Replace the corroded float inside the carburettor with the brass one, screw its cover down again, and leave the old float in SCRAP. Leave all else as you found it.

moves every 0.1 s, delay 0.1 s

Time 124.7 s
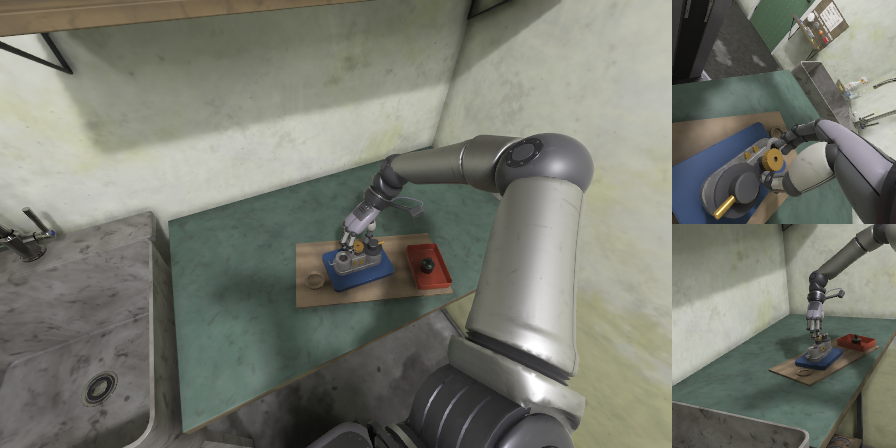C548 R514636353501600501429502430035t513516604i520563606m506563606r492534555e555552315 E470548

R499500498498419500500
R499501498498421500500
R498502498498432500500
R498503498499446500500
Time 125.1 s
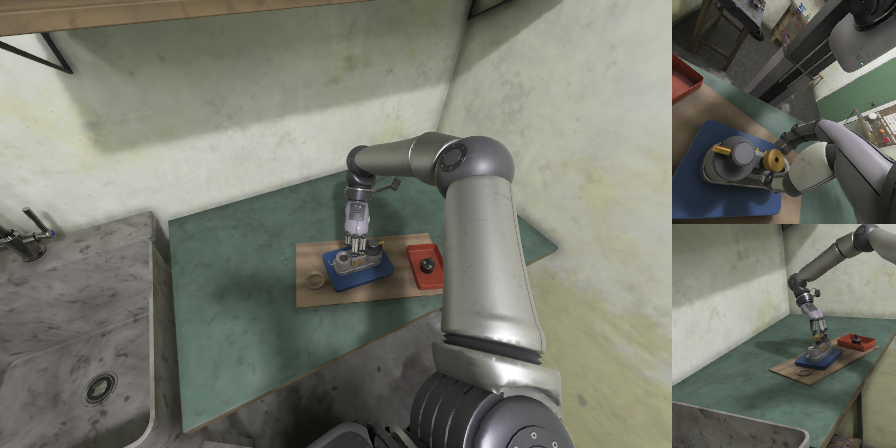C548 R514636353500600500503500400035t513516604i520563606m506563606r492534555e540556320 E470548

R499503499499465500500
hold
R500500499
hold
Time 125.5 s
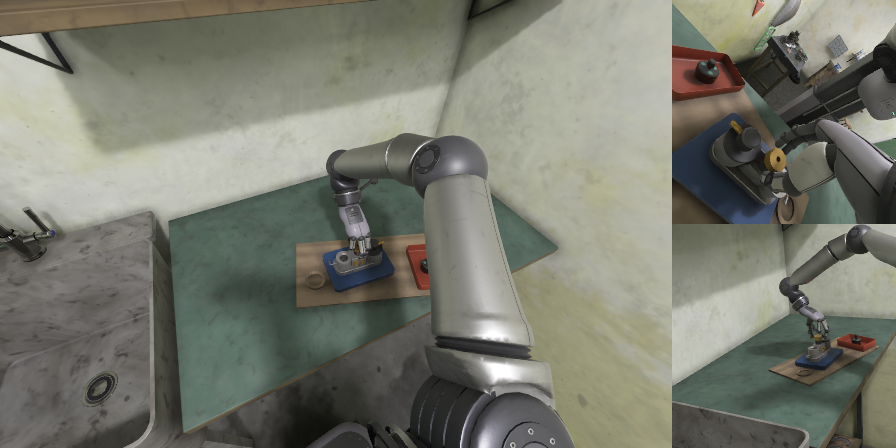C548 R514637353500600499533499405035t513516604i520563606m506563606r492534555e536556321 E470548

hold
hold
Rt500508500i500493500m500494500
Rt500510500
R500499499501501500500t500505500i500493500m500494500
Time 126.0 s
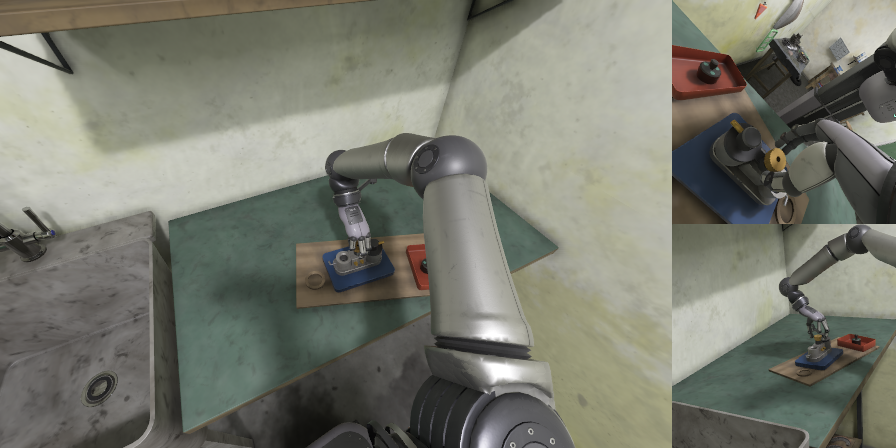C548 R514637353500600499533499406028t513520604i520559606m506560606r492534555e536556321 E470548

R500499499501503500500t500499500i500495500m500494500
R500499499501508500500t500508498i499494498m500496498
R500499499500515500500t502519494i498491497m499492496r500500497
R500499500500529500500t502520494
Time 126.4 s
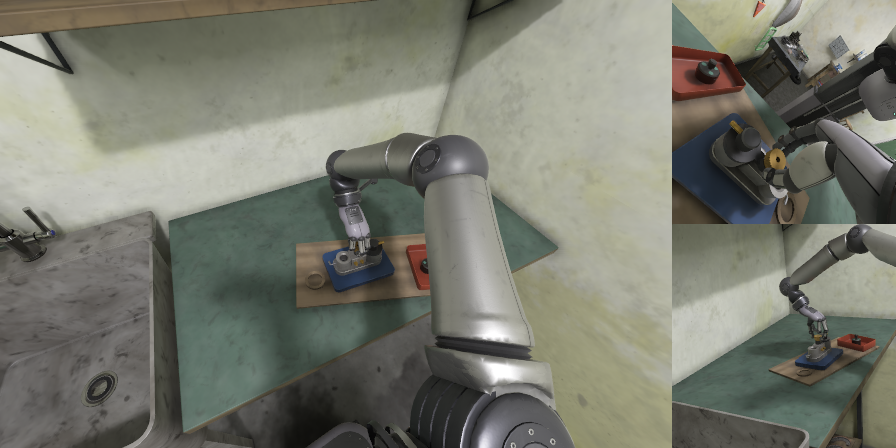C548 R514637353500600500529500404022t512521604i520555606m506556605r492534555e537556321 E470548

R500499499500542500500
R500499499500550500500i499490497m500492497r500500498
R500499499500553500500r500500498
R499499499500553500500r500500498
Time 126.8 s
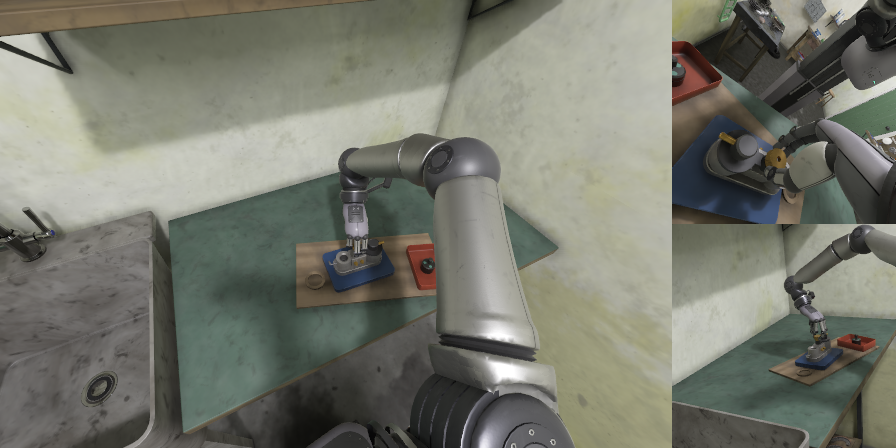C548 R514637353500600500489500401020t512523604i520555605m505556605r492534552e543556320 E470548

R499499499500553500500t502519494i498490497r500500498
R499499499500553500500r500500498
R499499499500553500500t503519494r500500498
R499499499500553500500r500501498
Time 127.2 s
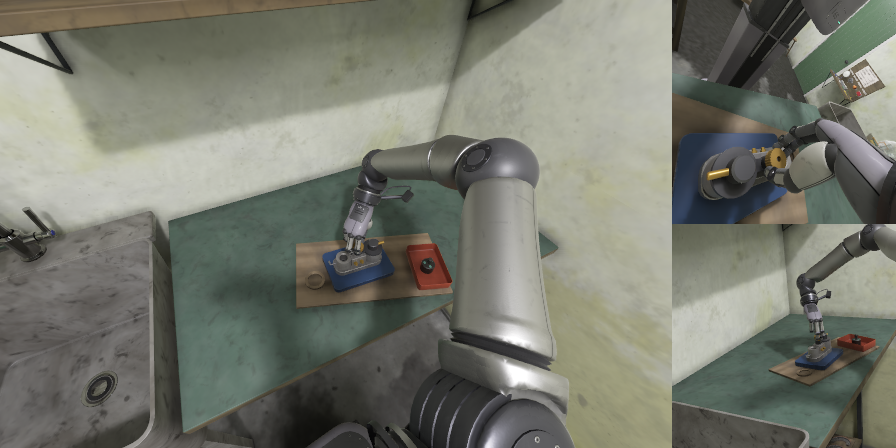C548 R514637353501600500438501421020t512523604i521555605m505556605r492534549e554554317 E470548

R500499499500553501500
R499499499500553501500
R499499499500553501500t502520493i498489497m500491497r499501499e527483478
R499499499500553501500t503523492i498487496m500490496
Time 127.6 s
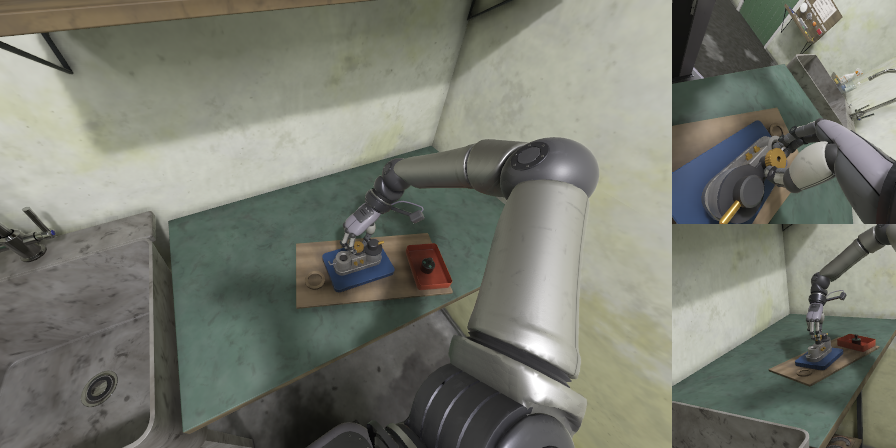C548 R514637353500600500406501466020t513523604i520555605m505556605r492535547e564550310 E470548

R499499499500553500500t503525491i498486496m500489496
R499499499500553500500
R500499499500552500500i497487496
R500499500500553500500
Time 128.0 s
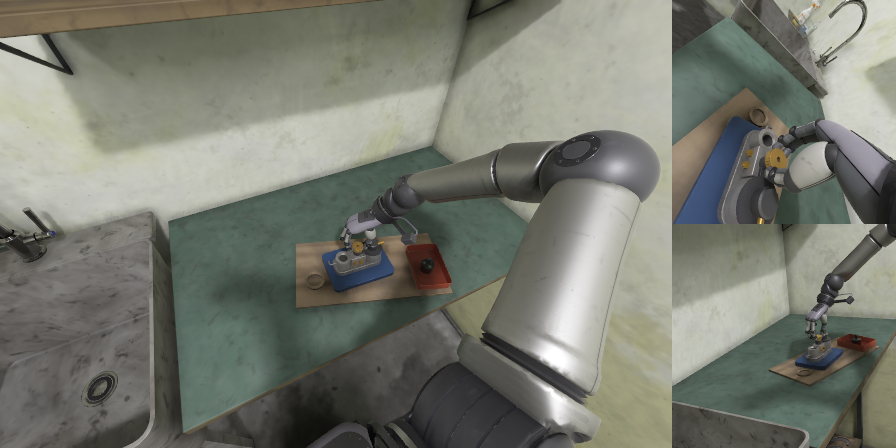C548 R514637353500600500402500520019t511523604i521554605m505555605r491536547e567543305 E470548

R500499500500553500500
R500499500501553500500
R500499500501553499500
R500499500501553499500t506525491e468480501
